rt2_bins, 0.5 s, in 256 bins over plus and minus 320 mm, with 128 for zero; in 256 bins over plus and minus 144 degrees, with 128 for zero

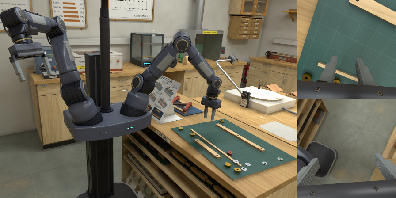R 255 -389 441, 35 20 -91, 50 -86 0, 110. L 300 537 108, 0 0 -100, 96 26 0, 36. Base. Camera 1236 -487 675, -80 50 -33, 51 86 4

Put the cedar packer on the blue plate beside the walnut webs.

0 128 128 128 128 128 128 0 182 111 128 128 128 121 172 128 128 128
